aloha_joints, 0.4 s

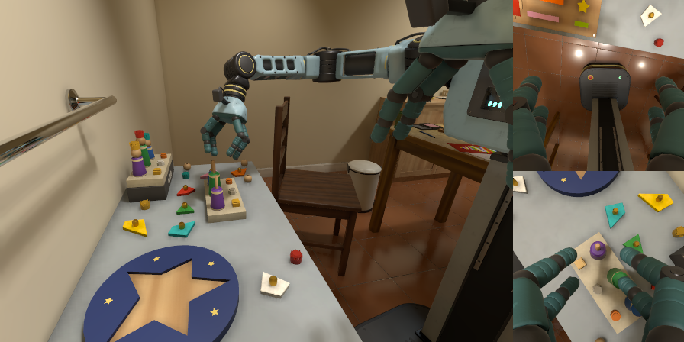R joints 70 77 -71 89 104 -65 51, 539 -385 164, 35 36 -87, 72 -69 0, 43, tips 19 -29 131, 19 30 131, -19 30 132, -19 -30 132. L joints 107 27 -86 98 -73 99 -17, 432 58 296, 0 0 -100, 0 -100 0, 112, tips 19 66 131, 19 -66 131, -19 -66 131, -19 66 131. Torso joints 624. Base. Camera 700 203 368, -37 -84 -39, -92 39 2
[1.874, 0.473, -1.503, 1.708, -1.273, 1.733, -0.302, 1.00, 0.019, 0.066, 0.131, 0.019, -0.066, 0.131, -0.019, -0.066, 0.131, -0.019, 0.066, 0.131, 1.222, 1.344, -1.237, 1.560, 1.809, -1.135, 0.893, 0.38, 0.019, -0.029, 0.131, 0.019, 0.030, 0.131, -0.019, 0.030, 0.132, -0.019, -0.030, 0.132, 0.624, 0.000, 0.000, 0.000]

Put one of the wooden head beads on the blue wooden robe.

[1.873, 0.473, -1.504, 1.706, -1.274, 1.733, -0.304, 1.00, 0.019, 0.066, 0.131, 0.019, -0.066, 0.131, -0.019, -0.066, 0.131, -0.019, 0.066, 0.131, 1.126, 1.715, -1.285, 1.767, 1.856, -0.937, 1.043, 0.38, 0.019, -0.029, 0.131, 0.019, 0.029, 0.131, -0.019, 0.030, 0.131, -0.019, -0.030, 0.131, 0.624, 0.000, 0.000, 0.000]
